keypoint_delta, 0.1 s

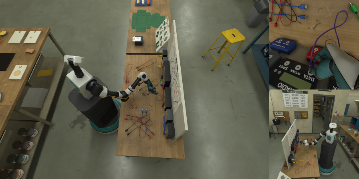R 156 1357 670, 75 5 -66, -11 99 -5, 4, tips 15 33 124, 16 58 125, 6 45 63, -10 43 56, -22 42 51. Base. Camera 1562, -4 88 47, 100 5 0

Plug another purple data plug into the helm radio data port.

R525510491495494495496485493t504533485i507466481m500500500r500500500l501499500
